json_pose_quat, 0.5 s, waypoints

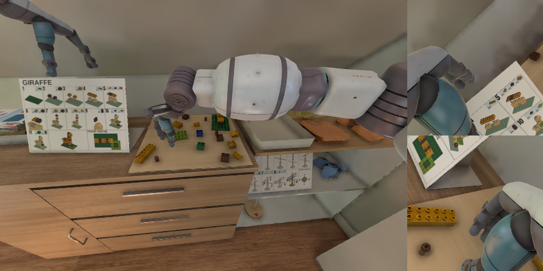R 649 244 921, 0 0 -100, 62 78 0, 41, tips 21 27 153, 30 89 155, 6 88 154. L 668 548 1168, 0 0 -100, -100 0 0, 119, tips 21 14 152, 30 -130 154, 6 -130 154. Base. Camera 261 18 1252, 79 16 -59, 20 -98 0
{"right": {"position": [0.649, 0.244, 0.921], "rotation": [0.001, 0.330, 0.944, 0.001], "gripper": 0.041, "thumb": [0.021, 0.027, 0.153], "index": [0.030, 0.089, 0.155], "middle": [0.006, 0.088, 0.154]}, "left": {"position": [0.668, 0.548, 1.168], "rotation": [0.000, -0.707, 0.707, 0.000], "gripper": 0.119, "thumb": [0.021, 0.014, 0.152], "index": [0.030, -0.130, 0.154], "middle": [0.006, -0.130, 0.154]}, "base": [0.000, 0.000, 0.000]}

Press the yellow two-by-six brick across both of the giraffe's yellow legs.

{"right": {"position": [0.621, 0.323, 0.920], "rotation": [-0.003, 0.053, 0.999, 0.004]}, "left": {"position": [0.668, 0.548, 1.167]}}
